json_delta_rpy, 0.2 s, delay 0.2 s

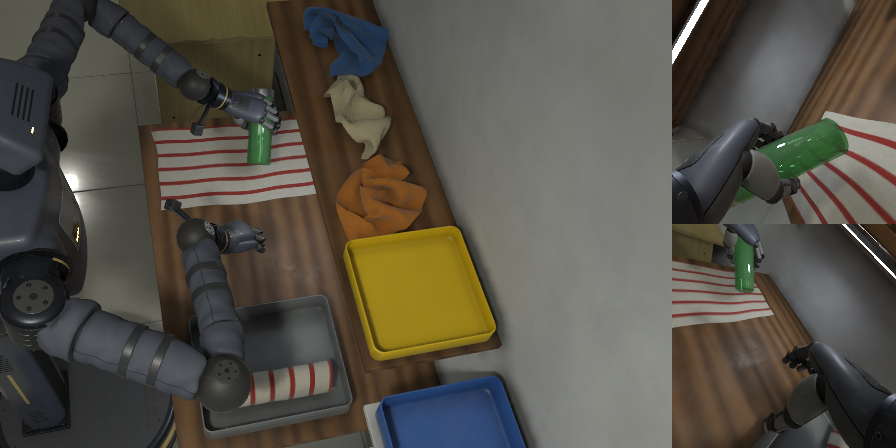R 429 -20 1023, 0 0 -100, 87 50 0, 84, tips 15 -3 125, 21 96 126, 4 96 125, -13 96 122, -28 96 107. L 559 347 987, 37 16 -91, -86 43 -27, 49, tips 15 -17 124, 21 -82 125, 4 -79 125, -12 -78 122, -27 -82 109. Base. Camera 297 -816 2424, 23 50 -84, 97 -23 12

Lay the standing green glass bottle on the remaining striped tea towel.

{"right": {"grip": 0.87}, "left": {"position": {"x": -15.6, "y": 0.1, "z": -4.8}, "rotation": {"roll": -5.4, "pitch": 3.2, "yaw": 2.9}, "grip": 0.35}}
